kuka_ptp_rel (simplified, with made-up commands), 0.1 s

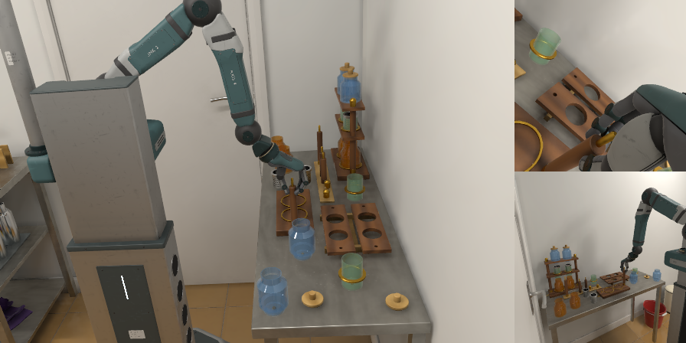R joints 87 47 125 -30 2, 103 -474 156, 2 -2 -100, 3 -100 2, 14, tips 15 30 124, 24 61 126, 6 57 125. Torso joints 781. Base. Camera -1188 -505 847, 90 9 -43, 6 -99 -9

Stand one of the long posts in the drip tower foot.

PTP_REL {A1 -0.07, A2 -0.17, A3 -0.50, A4 1.39, A5 -0.71}
GRIP(18.4)
SET_thumb({thumb_x 0.2, thumb_y -2.4, thumb_z 0.3})
SET_index({index_x 0.4, index_y 2.5, index_z 0.4})
SET_middle({middle_x -0.8, middle_y 2.3, middle_z 0.3})
